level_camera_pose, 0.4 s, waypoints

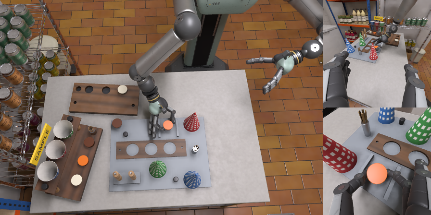R 34 1212 420, 41 71 -57, -81 0 -58, 37, tips 0 -29 145, 23 90 139, 0 26 147, -23 90 139. L 414 995 568, -88 34 -32, -31 9 95, 126, tips 0 76 145, 23 -74 147, 0 -74 147, -23 -74 147. Base. Camera 1255, 0 92 39, 100 -1 0
R509803355541571443419500442037t500500500i500500500m500500500r500500500 L604749392412534468469509595126t500500500i500500500m500500500r500500500 B500500500

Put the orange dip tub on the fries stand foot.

R507797356540571442417500444022t500507498i500494503m500489497r500496503
